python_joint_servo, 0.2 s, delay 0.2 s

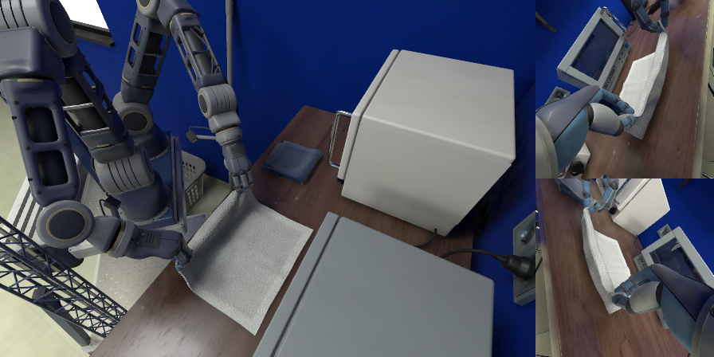R joints 83 -1 -9 137 59 54 -122, 325 -423 89, 13 -2 -99, 98 -17 13, 0, tips 13 33 103, 17 45 105, 4 46 105, -11 41 103. L joints 10 29 70 118 -22 12 -14, 481 -270 89, 2 -13 -99, -16 98 -14, 0, tips 12 -35 102, 17 -48 105, 3 -48 104, -10 -45 102. Torso joints 474. Camera 453 -725 617, 15 65 -74, 97 -25 -3
right.servo_j([1.442, -0.018, -0.151, 2.391, 1.022, 0.949, -2.125])
right.gripper.move(0.000)
right.move_thumb(0.013, 0.033, 0.103)
right.move_index(0.017, 0.045, 0.105)
right.move_middle(0.004, 0.046, 0.105)
right.move_ring(-0.011, 0.041, 0.103)
left.servo_j([0.171, 0.505, 1.217, 2.056, -0.380, 0.202, -0.238])
left.gripper.move(0.000)
left.move_thumb(0.012, -0.035, 0.102)
left.move_index(0.017, -0.048, 0.105)
left.move_middle(0.003, -0.048, 0.104)
left.move_ring(-0.010, -0.045, 0.102)
torso.move(0.474)

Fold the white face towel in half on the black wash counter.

right.servo_j([1.442, -0.019, -0.151, 2.391, 1.037, 0.946, -2.129])
right.move_thumb(0.014, 0.044, 0.099)
right.move_index(0.017, 0.038, 0.102)
right.move_middle(0.004, 0.043, 0.104)
right.move_ring(-0.011, 0.040, 0.103)
left.servo_j([0.159, 0.499, 1.205, 2.052, -0.379, 0.199, -0.233])
left.move_thumb(0.014, -0.043, 0.099)
left.move_index(0.017, -0.043, 0.102)
left.move_middle(0.003, -0.046, 0.103)
